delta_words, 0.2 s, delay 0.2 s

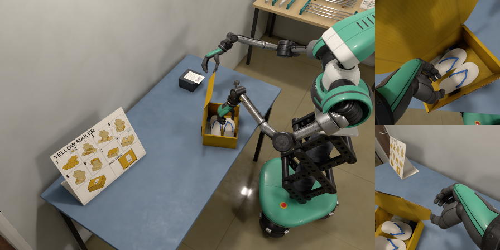R 134 1209 1511, -7 79 -61, -99 3 15, 28, tips 15 25 124, 21 69 125, 4 69 125, -12 69 122, -27 71 109. L 227 1330 1249, 35 94 -2, 93 -35 -14, 28, tips 15 -25 124, 21 -68 126, 4 -68 125, -12 -68 122, -28 -71 109. Base. Camera 1462, 0 74 67, 100 0 0

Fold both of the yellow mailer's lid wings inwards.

R near 1 tipaway 0 open 1t500500500i500500500m500500500r500501500l500500500 L left 13 up 42 near 86 tipaway 11 ccw 2 tipleft 4 close 1t500500500i500500500m500500500r500500500l500499500
